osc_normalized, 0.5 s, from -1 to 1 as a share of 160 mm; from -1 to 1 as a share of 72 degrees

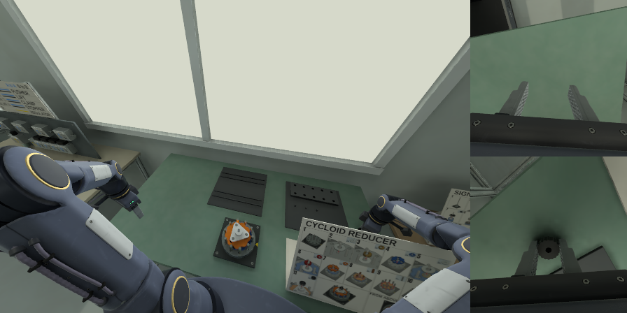R 524 -470 14, 0 0 -100, -87 50 0, 30. L 278 499 182, 0 0 -100, 26 97 0, 60. Base. Camera 55 21 761, 73 19 -65, 25 -97 0

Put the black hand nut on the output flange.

[-0.006, 0.176, 0.186, 0.000, -0.001, 0.036, 0.99, 0.000, 0.000, 0.000, 0.000, 0.000, 0.000, -0.08, 0.000, 0.000, 0.000]
